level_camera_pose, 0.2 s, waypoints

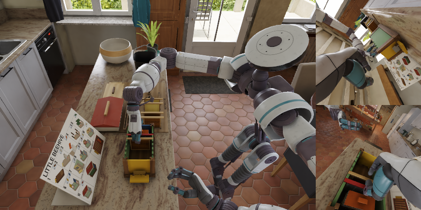R -89 885 723, 8 100 1, -8 2 -100, 8, tips 24 37 133, 26 77 136, 9 54 87. L 76 834 440, -97 -24 -1, -1 7 -100, 26, tips 21 -35 153, 29 -81 154, 6 -81 155. Base. Camera 1986, 1 66 75, 100 -2 0
R478721431508600501492502400008t500500500i500500500m500500500 L519708360403476499499507400026t500500500i500500500m500500500 B500500500

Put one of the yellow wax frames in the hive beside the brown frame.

R478719431508600501492501400009t501501500i500501499m500501505 L519708360403476499499507400027t500501501i500501500 B500501500
